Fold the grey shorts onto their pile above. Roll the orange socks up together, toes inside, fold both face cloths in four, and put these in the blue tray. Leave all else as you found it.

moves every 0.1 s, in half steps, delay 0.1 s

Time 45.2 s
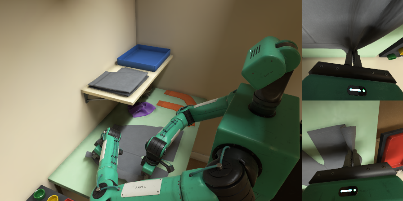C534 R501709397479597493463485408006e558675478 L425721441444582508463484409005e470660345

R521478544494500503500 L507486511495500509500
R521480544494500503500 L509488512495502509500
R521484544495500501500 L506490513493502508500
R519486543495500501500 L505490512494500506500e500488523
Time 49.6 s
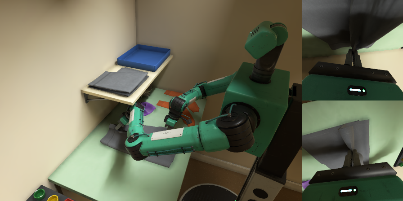C534 R529703465476596486464478409006e593673547 L449717497436577503465474410005e493658404

R514506536485500505500 L504500509491500504500
R515508546482500508500 L504502514488500505500
R518512549481500510500 L504502514486498504500
R516514548479500509500 L505502512486498504500
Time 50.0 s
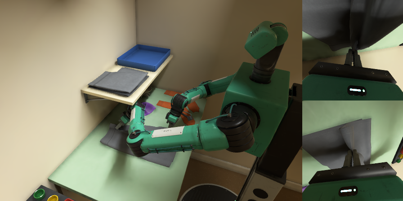C534 R532705473472593475465466413006e605674554 L449718499435576497465466412005e494658408

R516516544479500509500 L503504511486500504500
R517518542479500509500 L501506510485500503500
R516520539479500509500 L503506511485500503500
R515522539477500508500 L504506509484498504500
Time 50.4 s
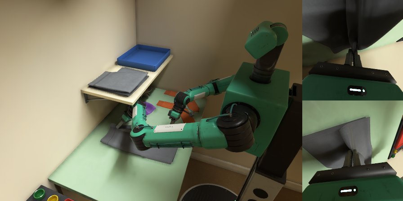C534 R535709483466586461468451419006e623674562 L449720501433574488467456416005e497657417

R514524536476500509500 L504506509485498505500
R513528533478500510500 L504508509486500504500
R513530530479500509500 L505510507486500504500
R512532528477500508500 L503512506485498505500
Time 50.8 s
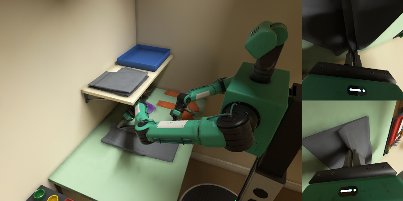C534 R538715491461576448472436428006e639673565 L450722504431570479469446421005e501657425

R511536525476500509500 L503514506485498505500
R510536522479500509500e535500499 L503512506486500504500
R507530516484500507500e522502499 L502508504489500503500
R505520507490500506500 L502504501492500502500
